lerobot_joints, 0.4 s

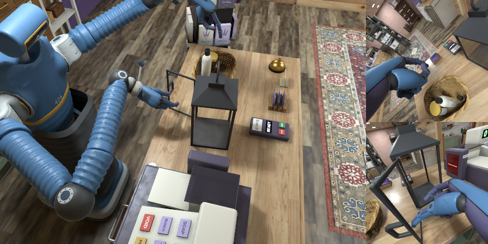R joints 103 31 -79 129 -141 97 -27, 666 61 130, 53 61 -59, 73 -68 -3, 34, tips 16 7 144, 15 77 142, 6 35 80, -9 31 71. L joints 120 48 -71 96 80 -98 46, 745 284 332, 0 0 -100, -100 0 0, 0, tips 34 -90 107, 30 -118 142, 6 -31 68, -9 -28 61. Torso joints 223. Camera 924 -746 970, -16 63 -76, 97 25 0
{"right_j1.pos": 102.9, "right_j2.pos": 30.7, "right_j3.pos": -79.4, "right_j4.pos": 128.9, "right_j5.pos": -141.2, "right_j6.pos": 97.4, "right_j7.pos": -26.8, "right_grip.pos": 29, "right_thumb_x.pos": 15.6, "right_thumb_y.pos": 6.8, "right_thumb_z.pos": 143.9, "right_index_x.pos": 15.2, "right_index_y.pos": 77.0, "right_index_z.pos": 141.9, "right_middle_x.pos": 6.3, "right_middle_y.pos": 34.7, "right_middle_z.pos": 80.0, "right_ring_x.pos": -8.5, "right_ring_y.pos": 31.5, "right_ring_z.pos": 70.5, "left_j1.pos": 119.8, "left_j2.pos": 48.2, "left_j3.pos": -70.8, "left_j4.pos": 96.4, "left_j5.pos": 79.7, "left_j6.pos": -97.8, "left_j7.pos": 45.6, "left_grip.pos": 0, "left_thumb_x.pos": 34.5, "left_thumb_y.pos": -90.0, "left_thumb_z.pos": 106.7, "left_index_x.pos": 29.7, "left_index_y.pos": -118.4, "left_index_z.pos": 141.8, "left_middle_x.pos": 5.6, "left_middle_y.pos": -30.5, "left_middle_z.pos": 67.5, "left_ring_x.pos": -8.9, "left_ring_y.pos": -28.5, "left_ring_z.pos": 61.1, "t1.pos": 223.1}

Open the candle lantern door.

{"right_j1.pos": 102.6, "right_j2.pos": 32.6, "right_j3.pos": -78.9, "right_j4.pos": 130.7, "right_j5.pos": -140.8, "right_j6.pos": 97.6, "right_j7.pos": -26.4, "right_grip.pos": 30, "right_thumb_x.pos": 13.6, "right_thumb_y.pos": 4.8, "right_thumb_z.pos": 142.9, "right_index_x.pos": 14.9, "right_index_y.pos": 77.1, "right_index_z.pos": 142.1, "right_middle_x.pos": 7.2, "right_middle_y.pos": 34.5, "right_middle_z.pos": 80.3, "right_ring_x.pos": -8.5, "right_ring_y.pos": 31.6, "right_ring_z.pos": 70.4, "left_j1.pos": 119.9, "left_j2.pos": 48.1, "left_j3.pos": -70.8, "left_j4.pos": 96.4, "left_j5.pos": 79.7, "left_j6.pos": -97.8, "left_j7.pos": 45.7, "left_grip.pos": 0, "left_thumb_x.pos": 34.4, "left_thumb_y.pos": -89.8, "left_thumb_z.pos": 106.9, "left_index_x.pos": 29.8, "left_index_y.pos": -118.2, "left_index_z.pos": 141.9, "left_middle_x.pos": 5.8, "left_middle_y.pos": -30.2, "left_middle_z.pos": 68.3, "left_ring_x.pos": -9.0, "left_ring_y.pos": -28.4, "left_ring_z.pos": 61.8, "t1.pos": 223.1}
